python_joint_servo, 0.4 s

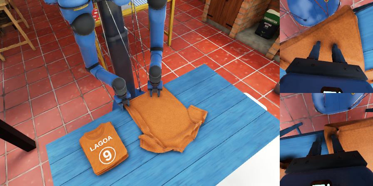R joints -12 -24 132 0 -108 12, 278 -173 796, 0 1 -100, 1 100 1, 36. L joints -36 -10 121 0 -111 2, 309 47 795, 0 0 -100, 57 82 0, 40. Torso joints 638. Base. Camera 863 -331 1676, -56 27 -79, 51 86 -7
right.servo_j([-0.205, -0.412, 2.302, 0.006, -1.888, 0.213])
right.gripper.move(0.036)
left.servo_j([-0.632, -0.169, 2.107, 0.004, -1.938, 0.028])
left.gripper.move(0.040)
torso.move(0.638)
base.move(0.000, 0.000, 0.000)

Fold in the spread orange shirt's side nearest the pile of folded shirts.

right.servo_j([-0.153, -0.418, 2.302, 0.001, -1.883, 0.159])
left.servo_j([-0.632, -0.169, 2.104, 0.004, -1.937, 0.027])
